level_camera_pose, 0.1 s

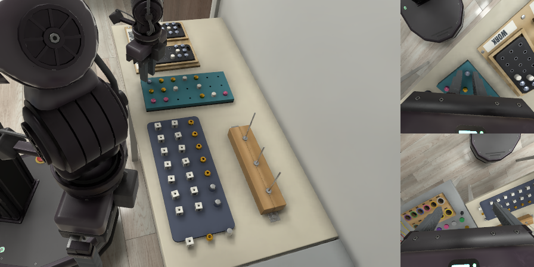R -76 435 171, 0 100 0, 9 0 100, 110. L -68 643 666, 0 100 0, 51 0 86, 21. Base. Camera 693, 10 80 59, 99 -12 0
R481609293500600500509500600110 L483661417500600500551500586021 B500500500

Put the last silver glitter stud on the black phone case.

hold
